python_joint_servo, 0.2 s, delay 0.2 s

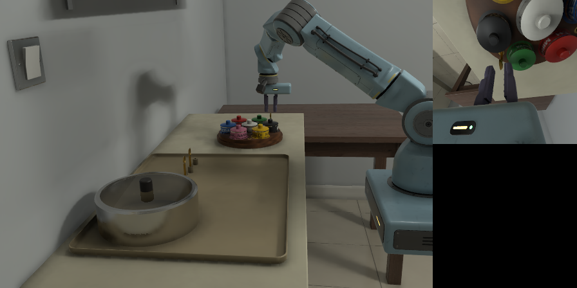R joints 15 53 -54 85 24 78 -11, 474 -411 99, 2 0 -100, 100 1 2, 18. Torso joints 527. Base. Camera 369 1107 457, 18 -94 -30, -98 -18 -5
arm.servo_j([0.265, 0.917, -0.946, 1.476, 0.418, 1.363, -0.186])
arm.gripper.move(0.018)
torso.move(0.527)
base.move(0.000, 0.000, 0.000)

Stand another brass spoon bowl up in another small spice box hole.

arm.servo_j([0.082, 0.874, -0.971, 1.542, 0.401, 1.358, -0.050])
